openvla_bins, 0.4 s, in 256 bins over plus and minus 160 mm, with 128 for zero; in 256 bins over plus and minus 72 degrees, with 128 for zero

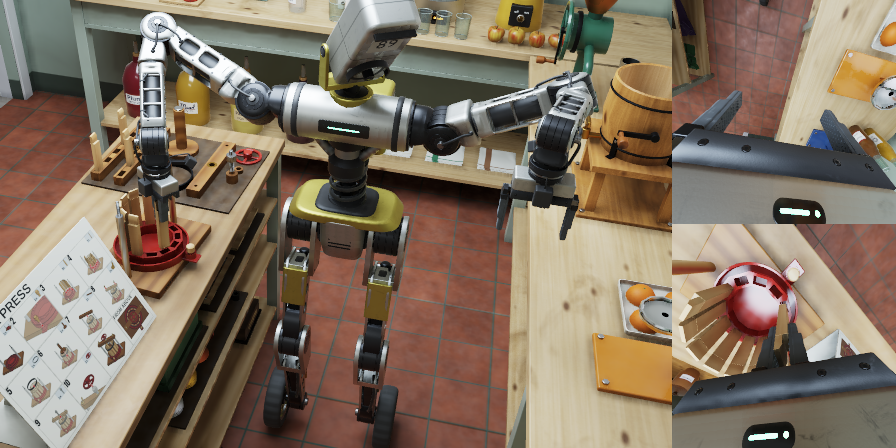R -430 -23 1829, -6 80 60, 67 47 -57, 13. L 379 7 1440, -5 80 60, 98 16 -13, 110. Base. Camera 1273, 5 -80 -60

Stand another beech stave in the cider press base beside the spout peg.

128 146 140 128 128 128 0 128 128 128 128 128 128 255 128 128 128
